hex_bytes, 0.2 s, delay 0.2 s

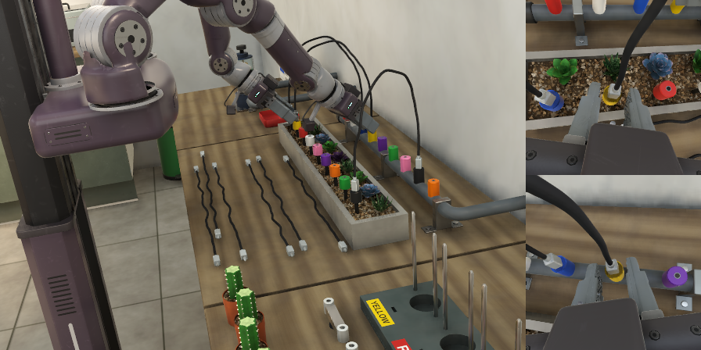R 197 489 1461, 63 71 30, 43 0 -90, 30. L 16 479 1577, 70 71 -6, -8 -1 -100, 30. Base. Camera 589, -5 37 93, 99 12 0

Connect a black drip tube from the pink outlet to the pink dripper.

7F97F67E6800800800AEE7FA7FD7F8800800800AF1800800800
